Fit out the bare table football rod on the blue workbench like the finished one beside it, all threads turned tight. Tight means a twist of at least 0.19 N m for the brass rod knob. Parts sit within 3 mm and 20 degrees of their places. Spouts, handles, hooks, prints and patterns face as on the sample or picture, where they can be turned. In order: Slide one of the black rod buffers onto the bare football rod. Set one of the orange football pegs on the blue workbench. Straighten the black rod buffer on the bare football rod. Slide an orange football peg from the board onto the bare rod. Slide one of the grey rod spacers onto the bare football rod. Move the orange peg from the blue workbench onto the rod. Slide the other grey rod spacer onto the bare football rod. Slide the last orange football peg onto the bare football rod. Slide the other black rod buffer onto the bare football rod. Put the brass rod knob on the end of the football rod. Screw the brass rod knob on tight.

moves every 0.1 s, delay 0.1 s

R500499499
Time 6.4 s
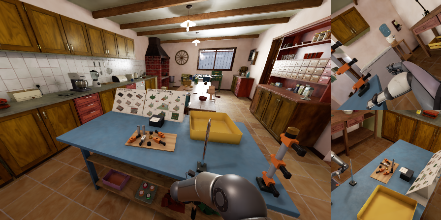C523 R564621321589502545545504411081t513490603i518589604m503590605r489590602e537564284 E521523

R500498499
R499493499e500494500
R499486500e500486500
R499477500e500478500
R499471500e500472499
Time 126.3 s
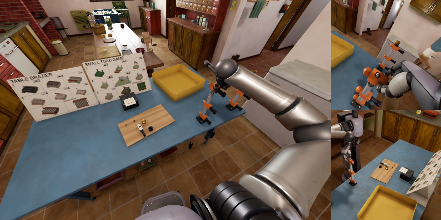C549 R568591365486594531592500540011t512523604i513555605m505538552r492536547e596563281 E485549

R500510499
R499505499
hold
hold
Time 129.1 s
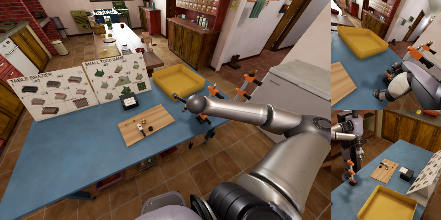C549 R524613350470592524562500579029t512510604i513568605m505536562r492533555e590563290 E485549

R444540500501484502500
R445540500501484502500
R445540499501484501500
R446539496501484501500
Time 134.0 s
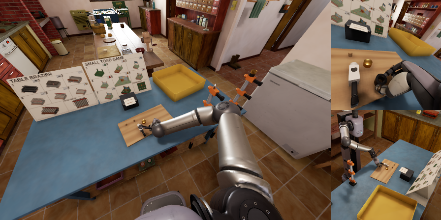C549 R479651348458590511526500596013t513522604i513558605m506537553r492535547e557576313 E485549

R533453507500512500500
R540451508500514500500
R545450509500516500500
R547449509500517500500
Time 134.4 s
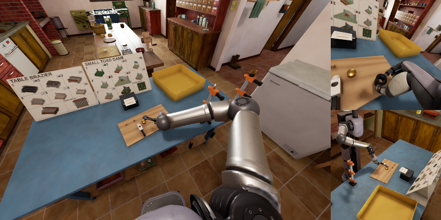C549 R491636351460590517540500592013t513522604i513558605m506537553r492535547e567567308 E485549

R547449509500517499500
R547450510500517499500
R547450510500517499500e532489476
R547450510500517500500
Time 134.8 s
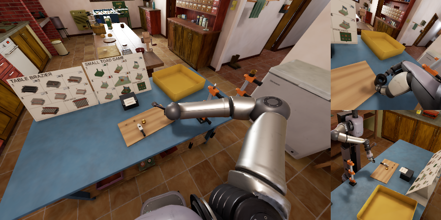C549 R507619355464590525557500582013t513522604i513558605m506537553r492535547e578561301 E485549

R548450510500517500500
R548450510500517500500
R547450510500517500500
R547449510500517500500
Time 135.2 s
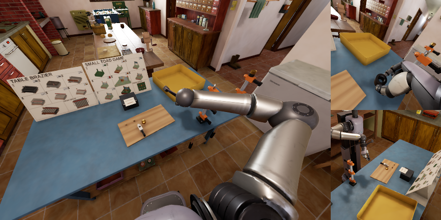C549 R523603359470590531572500569013t513522604i513558605m506537553r492535547e586559293 E485549

R547449510500517499500
R548450510500518499500
R548453510500517500500
R548457511500517500500
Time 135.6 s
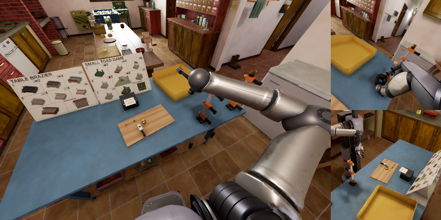C549 R539587363477590536584500554013t513522604i513558605m506537553r492535547e590556288 E485549

R549466511500516500500
R550476511500516499500
R548487511500514499500e506506495
R543495510500512499500
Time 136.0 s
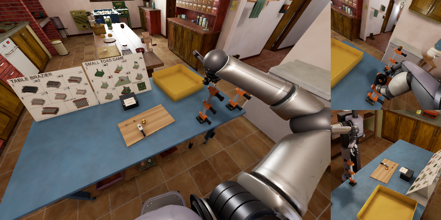C549 R556578367483590540592500538013t513522604i513558605m506537553r492535547e591556286 E485549

R533499507500509500500
R523501505500507500500
R513500502
hold
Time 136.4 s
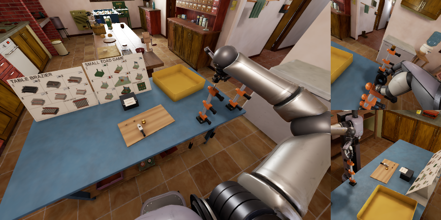C549 R566578369487590541595500530013t513522604i513558605m506537553r492535547e593558285 E485549

hold
R500499500
hold
hold
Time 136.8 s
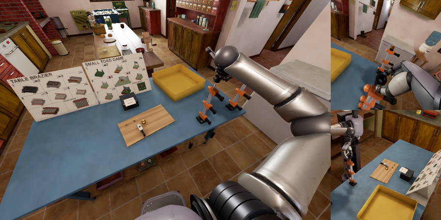C549 R566578369487590541596500530013t513522604i513558605m506537553r492535547e593558285 E485549

hold
R498500499t500513497i501487497r500501500
R498502498t501515496i502485496
R497505498t501516496
R497509498
R498512498
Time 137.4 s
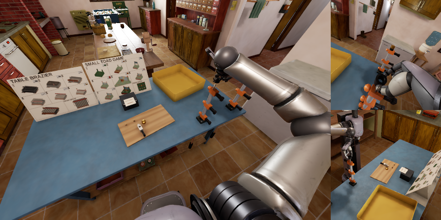C549 R566579369487590541596500530013t513522604i514558605m506537553r492536547e593558285 E485549

R498514498
R499515499
R499515499
R499514499
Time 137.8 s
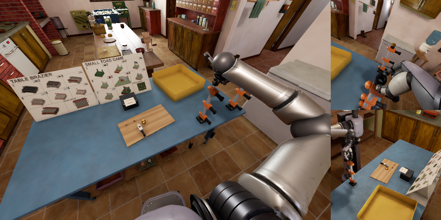C549 R566584369487590541596500529013t512522605i514558605m506537553r492536547e594560284 E485549

R499513499
R499510499
R499507500
R499504500
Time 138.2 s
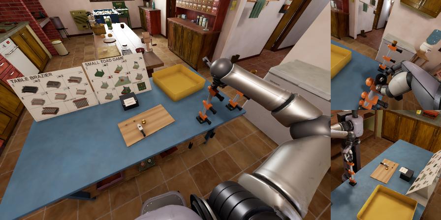C549 R566588369487590541596500530013t512522605i514558605m506537553r492536547e594561284 E485549

hold
Rt503515496
hold
hold
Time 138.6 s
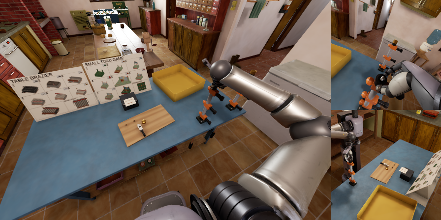C549 R566589369487590541596500530013t512522605i514558605m506537553r492536547e594561284 E485549

Rt501508498i500492498
R499500500500499500500t499500500i500500501
Rt499499500i500502500
R499498499t500498500i501502500
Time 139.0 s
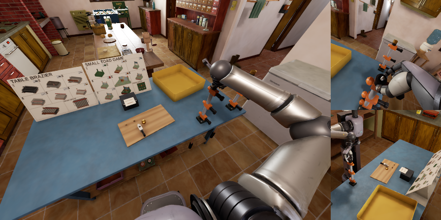C549 R566589369487590541595500530015t512521605i513560606m506537553r492536547e594561284 E485549

R500494496t500497500i500503500
R501487492t500490500i500508500m500500502r500499502
R503477486m500500505r500499504
R504469482500501500500i499504500m500499506r500499504
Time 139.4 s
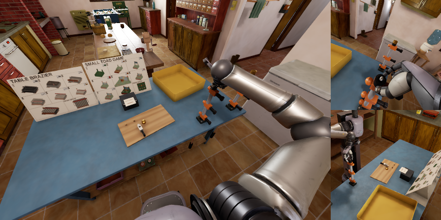C549 R566587367487590541595500530024t512515605i513566606m506537554r492536548e595561282 E485549

R504469482m500499506r500499505
R503474485t501500500m500500504r500499504
R501484491m500500503r500499504
R500492495
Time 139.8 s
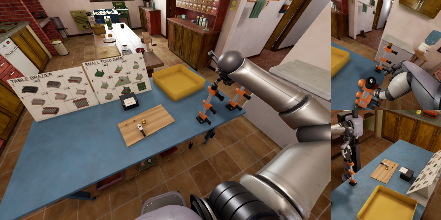C549 R568578362487590541596500530029t512511605i513568606m506536561r492534554e596560280 E485549

hold
hold
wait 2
Rt500497500i501503500m499500504
Rt500491500i503510500m499504519
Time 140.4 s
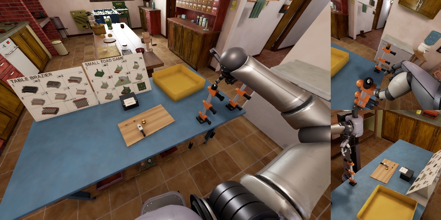C549 R568577361487590541596500529028t513511605i513568606m505536562r492534555e596560280 E485549

Rt500484500i504515500m499524537
Rt500482499i505515499m500544536
Rt500487498i505510499m500546521
Ri503506498m502529505
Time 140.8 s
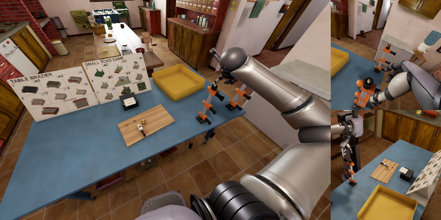C549 R568577361487590541596500529070t513493604i518585605m504567604r492534555e596560280 E485549

Rm501515500
Rm501506500
Ri500501500
hold
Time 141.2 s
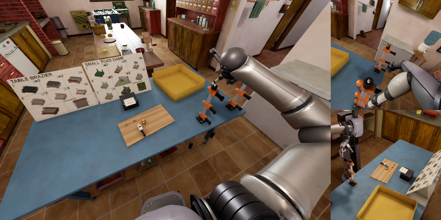C549 R568577361487590541596500529081t513490603i520589604m505589605r492534555e596560280 E485549

hold
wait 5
R493499500500498499500t500508501i500494501m500496500
R485498500499496499500t500516501i500485501m500488500
R472498500498492499500t500515501i500486501
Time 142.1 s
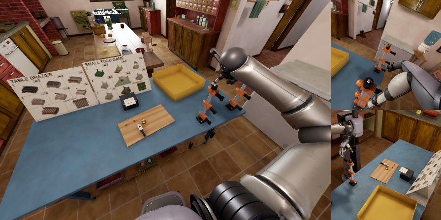C549 R567577361487590541595500530079t513494604i520585605m505587605r492534555e596560281 E485549

R460497501497489499500t500512500i500489500m500489500
R448499501496486498500t500506500i500496500m500489500
R440501502495483497500t500504500i500496500m500495500e479484521
R435505502494481497500i500497500m500495500e475484523
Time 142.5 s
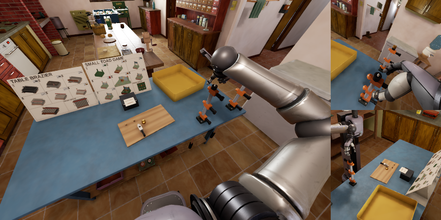C549 R554576362484592536591500542051t513508605i520572606m505572605r492534555e591555286 E485549

R433509502494481497500t500505500i500499500m500499500e473486524
R433513501494481497500t500501500i500499500m500498500e471487524
R433517501495480496500t500505500i500497500m500497500e470490524
R434520501495480496500t500498500i500499500m500499500e468492524
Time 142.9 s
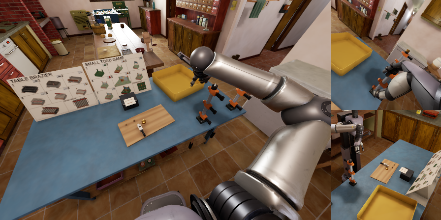C549 R533580362481595525580500560045t513512605i520569606m505569606r492534555e582550294 E485549

R436523501496480496500t500498500e466495524
R440528501496481496500
R444535501496481495500
R450542501496480495500
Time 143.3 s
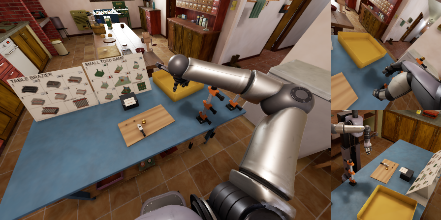C549 R512588363481597516564500577045t513510605i520568606m505569606r492534555e571549301 E485549

R454548501496480495500
R457552501497480495500e473518519
R459554500497481494500
R459555500498481494500
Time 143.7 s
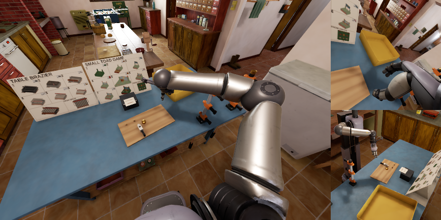C549 R497604363485599508545500589046t513510605i520568606m505569606r492534555e561553308 E485549

R459555500498481494500
R458554500498480494500
R457553499499480494500e464525513
R455549498499481494500
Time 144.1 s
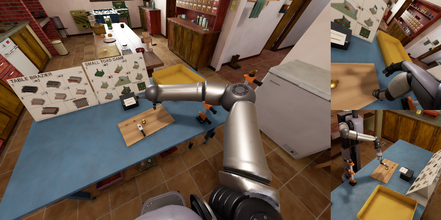C549 R484622363491600502525500597046t513510605i520568606m505569606r492534555e549559312 E485549

R454545497500482495500
R455538497500483495500
R459531496500485496500
R469522497500489497500
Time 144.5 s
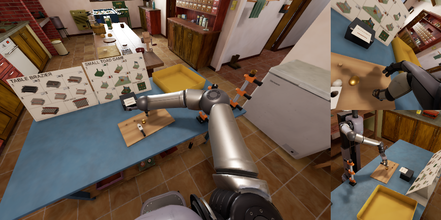C549 R470637363497600500504500600046t513510605i520568606m505569606r492534555e536567315 E485549

R478514497500493498500
R488507498500496499500
R493503498
hold
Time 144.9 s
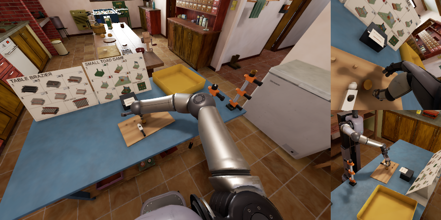C549 R463642362500600500496500600046t513510605i520568606m505569606r492534555e531569315 E485549

hold
hold
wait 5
R500503499t500502500i500499500m500499500
R500507499t500507499i500497499m500496499r500500499
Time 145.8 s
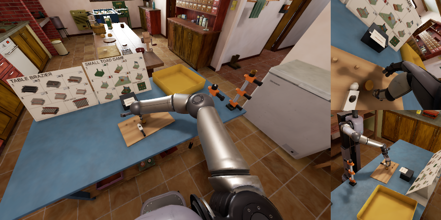C549 R463642362499600500496500600045t513511605i520568606m505569606r492534555e531569315 E485549

R500516498t500501500i500499500m500499500r499500500e497512501
R500522499t500506500i500497500m500496500r500500499e497517501
R500527499t500500501m500498500r500500501
R500528499t500505500m500497500r501500500
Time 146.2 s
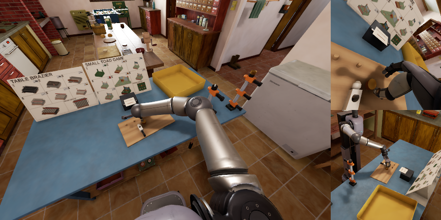C549 R463649362500600499496501600037t513516605i519565605m505565605r492534555e530574315 E485549

R500526499501499499500t500498500m499500500r500500501
R500522499t500504500i500496500m500496500
R500515499t500505500i500495500m500495500
R500510498500500500500i500495500m500495500
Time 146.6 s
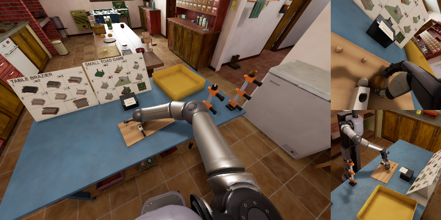C549 R463657362500600500495500600030t513519605i519561605m505561605r492534556e528579314 E485549

Rt500505500i500495500m500495500
R500502499t500500499i501500500m500495500
Rt500503499i500499500m500499500
Rt501509498i500497499m500498499r500500498
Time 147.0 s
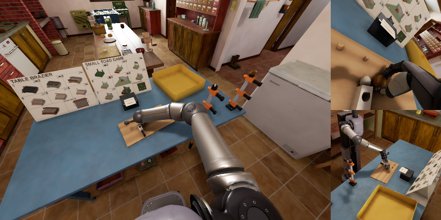C549 R463658362500600500495500600026t513520604i520559605m505557606r492534556e527579314 E485549

Rt501515497i499494499m500496498
Rt501515496i499493498m500494497r500500497
Ri499492498
Rm500493498r500500498
Rr500500498
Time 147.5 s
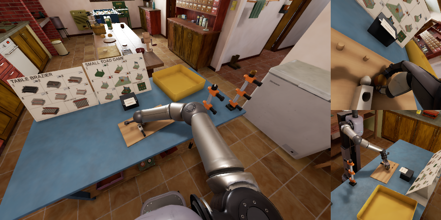C549 R463658362500600500495500600023t513522604i520559605m505558605r492534553e527579314 E485549

Rr500500498
R499498499
R499494499r500500498
R501487499
R504478500
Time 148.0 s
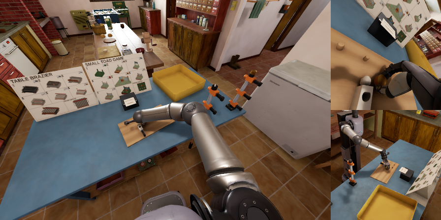C549 R463658362500600500495500600023t513522604i520559605m505558605r492534550e528578314 E485549

R511469500r500501498
R519462500500499500500e528478502
R530457501500498500500
R540454502500497500500
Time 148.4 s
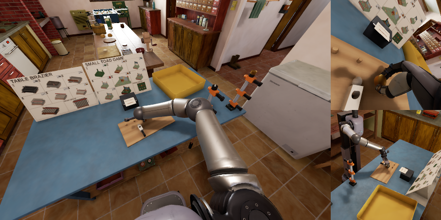C549 R467648362500600500495500600023t513522604i520559605m505558605r492535548e536571315 E485549

R547453502500496500500r500501499
R550453502500496500500
R551454501500496500500
R552454502500496500500e555479481
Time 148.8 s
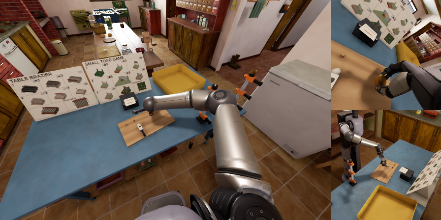C549 R482632364500600500491500600023t513522604i520559605m505558605r492536547e553561312 E485549

R552454502500496500500e552485479
R552454502500496500500e550488476
R552454502500496500500e548490473
R552454502500496500500e543493473
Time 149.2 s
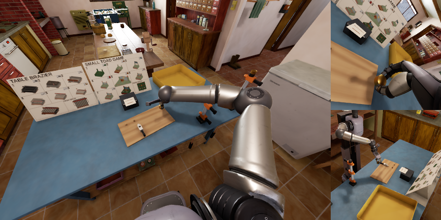C549 R499618365500600500486500599023t513522604i520559605m505558605r492536547e570556304 E485549

R551454502500496499500e539497473
R551454502500496499500
R551454503
R552454503500497500500
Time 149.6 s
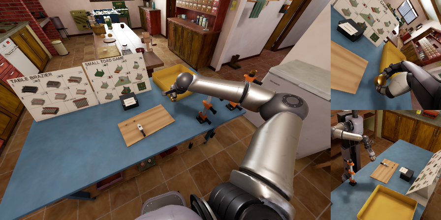C549 R517603366500600500482500598023t513522604i520559605m505558605r492536547e582556295 E485549

R552453503500496500500
R552454502500496500500
R552456502500496500500
R552459502500496499500
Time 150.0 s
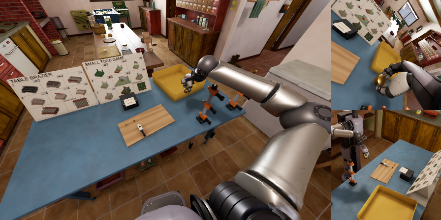C549 R534588367500600500478500597023t513522604i520559605m505558605r492536547e590556288 E485549

R552465503500496499500
R553474503500496500500
R552484503500497500500
R548493502500497500500
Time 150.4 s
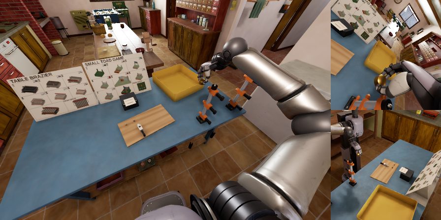C549 R552578369500600500473500596023t513522604i520559605m505558605r492536547e593557283 E485549

R539498502
R528500501
R518500500500499499500
hold
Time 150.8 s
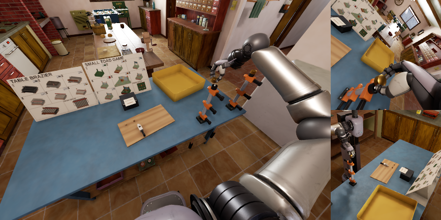C549 R564577369499600500471500596023t513522604i520559605m505558605r492536547e595559281 E485549

R503499499
hold
hold
R499499500
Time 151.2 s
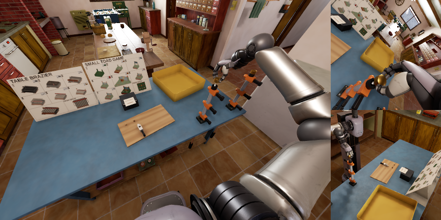C549 R566577369500600500471500596023t513522604i520559605m505558605r492536547e595559281 E485549

hold
hold
R499499499
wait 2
R499501499
R499504499
R499507499
R499508499
